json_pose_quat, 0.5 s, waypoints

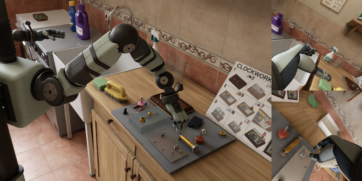R 279 -597 115, 1 0 -100, -51 -86 -1, 7, tips 12 25 104, 13 53 105, 5 37 62, -9 33 56. L 534 201 271, 19 -97 -15, -98 -19 0, 81, tips 13 10 103, 18 -89 104, 3 -89 105, -11 -90 102. Base. Camera -520 -794 761, 77 38 -51, 45 -89 3
{"right": {"position": [0.279, -0.597, 0.115], "rotation": [0.002, -0.964, 0.267, -0.005], "gripper": 0.007, "thumb": [0.012, 0.025, 0.104], "index": [0.013, 0.053, 0.105], "middle": [0.005, 0.037, 0.062], "ring": [-0.009, 0.033, 0.056]}, "left": {"position": [0.534, 0.201, 0.271], "rotation": [0.416, 0.586, -0.481, 0.502], "gripper": 0.081, "thumb": [0.013, 0.010, 0.103], "index": [0.018, -0.089, 0.104], "middle": [0.003, -0.089, 0.105], "ring": [-0.011, -0.090, 0.102]}, "base": [0.000, 0.000, 0.000]}

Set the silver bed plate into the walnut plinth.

{"right": {"position": [0.274, -0.598, 0.057], "rotation": [-0.002, -0.963, 0.271, -0.005], "thumb": [0.013, 0.025, 0.104], "middle": [0.005, 0.037, 0.063], "ring": [-0.009, 0.034, 0.056]}}
